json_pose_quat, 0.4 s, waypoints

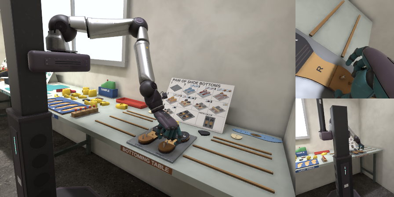R 252 -488 47, 2 4 -100, 4 -100 -4, 40, tips 15 10 117, 15 84 117, 7 45 68, -10 41 59, -22 41 53. Base. Camera -328 -803 378, 78 59 -23, 61 -79 7
{"arm": {"position": [0.252, -0.488, 0.047], "rotation": [0.019, -1.000, -0.021, -0.011], "gripper": 0.040, "thumb": [0.015, 0.010, 0.117], "index": [0.015, 0.084, 0.117], "middle": [0.007, 0.045, 0.068], "ring": [-0.010, 0.041, 0.059], "little": [-0.022, 0.041, 0.053]}, "base": [0.000, 0.000, 0.000]}

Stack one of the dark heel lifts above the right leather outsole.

{"arm": {"position": [0.316, -0.443, 0.081], "rotation": [0.015, -1.000, 0.007, -0.008], "thumb": [0.015, 0.009, 0.115], "index": [0.015, 0.084, 0.116], "middle": [0.006, 0.044, 0.075], "ring": [-0.010, 0.040, 0.065], "little": [-0.021, 0.040, 0.058]}}
